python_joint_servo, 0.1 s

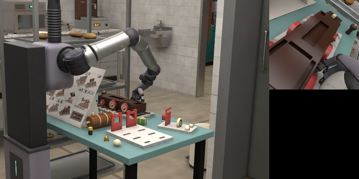R joints 117 12 17 76 3 -58 -88, 484 -102 54, -27 -24 -93, -6 97 -24, 42, tips 12 2 104, 13 75 106, 5 36 62, -8 34 55. Torso joints 829. Base. Camera -942 -1682 615, 65 73 -22, 75 -66 2
arm.servo_j([2.045, 0.215, 0.294, 1.332, 0.047, -1.008, -1.535])
arm.gripper.move(0.042)
arm.move_thumb(0.012, 0.002, 0.104)
arm.move_index(0.013, 0.075, 0.106)
arm.move_middle(0.005, 0.036, 0.062)
arm.move_ring(-0.008, 0.034, 0.055)
torso.move(0.829)
base.move(0.000, 0.000, 0.000)

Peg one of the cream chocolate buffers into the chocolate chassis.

arm.servo_j([2.080, 0.213, 0.296, 1.340, 0.049, -1.031, -1.520])
arm.gripper.move(0.038)
arm.move_thumb(0.012, 0.006, 0.104)
arm.move_index(0.013, 0.073, 0.106)
arm.move_middle(0.005, 0.037, 0.062)
arm.move_ring(-0.009, 0.034, 0.055)
